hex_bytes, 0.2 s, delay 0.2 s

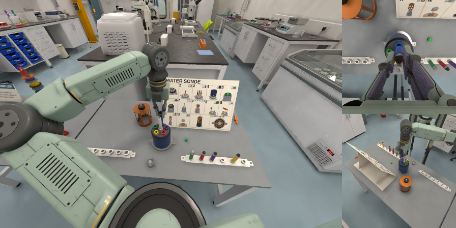R -49 370 381, 0 100 0, 100 0 -8, 16. Base. Camera 580, 0 71 71, 100 0 0

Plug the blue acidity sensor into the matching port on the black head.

7FA7FD84F800800800FFF800800800
